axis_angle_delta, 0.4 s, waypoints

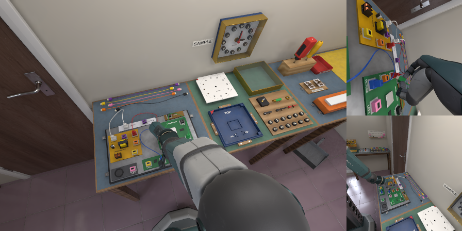R -18 573 73, 31 36 -88, -60 79 12, 3, tips 18 34 107, 18 58 109, 7 45 62. Base. Head 77 58. Camera -45 240 742, 11 51 -85, 98 -22 0

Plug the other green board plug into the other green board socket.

position: 2.7 -5.6 0.7; rotation: 0.15 -0.78 0.61 20.0; gripper: 0.0; thumb: 0.3 2.4 -1.7; index: 0.6 -2.4 -1.9; middle: 0.0 0.0 -0.1
head: -0.1 0.0
